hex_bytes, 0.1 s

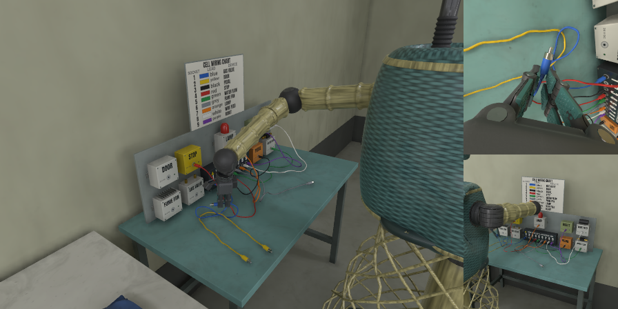R -56 658 1036, -7 95 32, -12 -33 94, 14. Base. Camera 775, -1 40 92, 100 3 0

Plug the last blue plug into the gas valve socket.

86686182E7C875D96CFFF800800800
